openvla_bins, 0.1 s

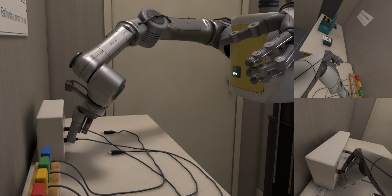R -224 121 937, -44 90 9, -20 -19 96, 0, tips 18 39 122, 19 62 123, 7 49 67, -11 46 60. L 165 -86 586, -93 36 2, -18 -53 82, 104, tips 9 10 133, 25 -112 135, 7 -113 135, -11 -113 131. Camera 1206, 0 -98 -18

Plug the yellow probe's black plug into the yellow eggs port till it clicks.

128 128 128 128 128 128 4 128 128 128 128 128 128 128 128 128 128 128 128 128 128 128 128 128 128 255 128 128 128 128 128 128 128 128 128 128 128 128
